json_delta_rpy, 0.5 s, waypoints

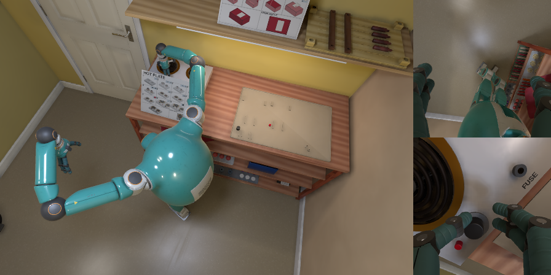R 498 -509 977, -1 -2 -100, -84 55 0, 27, tips 0 -22 145, 12 22 147, -12 21 147. L 363 320 1189, 0 0 -100, 47 -88 0, 126, tips 0 75 145, 12 -74 147, -12 -74 147. Base. Camera -417 326 2313, 25 -39 -89, -81 -59 3

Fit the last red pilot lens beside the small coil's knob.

{"right": {"position": {"x": -1.7, "y": 0.2, "z": -0.1}, "rotation": {"roll": 0.1, "pitch": -0.1, "yaw": 0.0}, "grip": 0.22, "thumb": {"thumb_x": 0.0, "thumb_y": -0.5, "thumb_z": 0.0}, "index": {"index_x": 0.0, "index_y": 0.1, "index_z": 0.2}, "middle": {"middle_x": 0.0, "middle_y": 0.1, "middle_z": -0.1}}, "left": {"position": {"x": -1.9, "y": 0.0, "z": 0.0}, "rotation": {"roll": 0.1, "pitch": -0.1, "yaw": 0.0}}, "base": {"forward": -89.9, "left": -27.6, "turn_left": -12.6}}
